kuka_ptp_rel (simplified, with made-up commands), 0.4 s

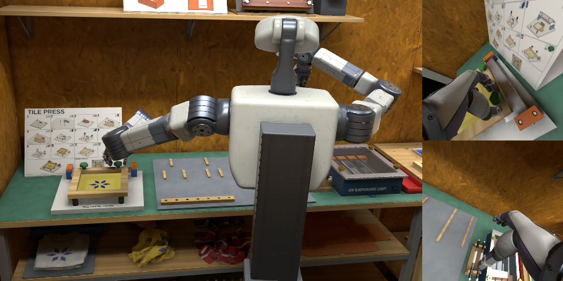R joints 91 33 -67 97 -119 94 -124, 612 -125 406, 0 0 -100, 100 0 0, 96, tips 15 -12 123, 21 106 124, 4 106 125, -13 107 122, -28 104 102. L joints 34 58 -34 76 28 -95 102, 514 602 98, 1 0 -100, 13 -99 0, 42, tips 15 -18 125, 23 -75 126, 6 -75 125, -10 -40 66, -22 -39 59. Torso joints 822. Base. Camera -1191 162 869, 93 3 -36, 4 -100 4

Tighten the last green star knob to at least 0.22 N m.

R: PTP_REL {A1 0.06, A2 0.03, A3 0.03, A4 0.26, A5 0.02, A6 0.15, A7 0.18}
L: PTP_REL {A1 8.12, A2 -8.78, A3 3.00, A4 -16.00, A5 -3.80, A6 -11.09, A7 14.04}
L: GRIP(30.3)
L: SET_thumb({thumb_x 0.1, thumb_y -6.9, thumb_z 0.0})
L: SET_index({index_x 0.0, index_y 5.1, index_z 0.0})
L: SET_middle({middle_x 0.0, middle_y 5.0, middle_z 0.0})
